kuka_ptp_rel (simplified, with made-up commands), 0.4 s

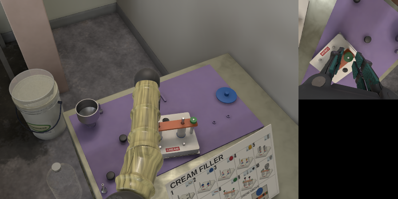R joints 123 41 55 95 -66 -78 -132, 788 -239 154, 0 0 -100, 7 100 0, 35. Torso joints 519. Base. Camera 306 -736 1132, 45 45 -77, 71 -70 0

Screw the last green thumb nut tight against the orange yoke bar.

PTP_REL {A1 -0.23, A2 -0.04, A3 -0.32, A4 0.15, A5 -0.18, A6 0.50, A7 -0.04}
